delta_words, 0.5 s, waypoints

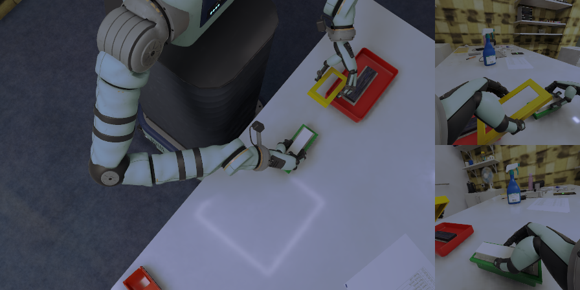R 214 1199 361, 49 61 62, 78 2 -63, 16, tips 13 19 104, 13 57 106, 6 38 54. L 291 1121 501, -47 71 -53, -77 -3 64, 53, tips 13 -7 104, 18 -73 105, 4 -73 105. Base. Camera 1243, 1 96 29, 100 -1 0

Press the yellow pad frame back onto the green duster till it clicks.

R left 2 up 18 near 2 open 12t500492500i500510500m500499506 L left 14 down 13 near 42 tipaway 15 cw 2 tipright 8 close 15t502487499i501508500m499506499 B500500500
